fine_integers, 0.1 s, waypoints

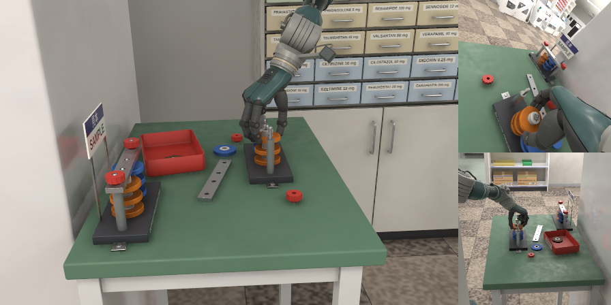R 488 1 81, -1 0 -100, 76 65 -1, 49, tips 15 12 124, 24 76 125, 6 76 125, -10 42 56, -22 42 51. Camera 452 920 406, 12 -92 -37, -99 -12 -3
48824,140,8132,-13113,-28491,115,4856,1524,1226,12422,2401,7556,12520,607,7608,12546,-1041,4197,5605,-2197,4163,5072

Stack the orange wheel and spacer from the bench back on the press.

48794,94,7961,-13263,-28429,171,5096,1524,1135,12422,2394,7732,12522,610,7781,12541,-1063,4217,5595,-2124,4082,5117
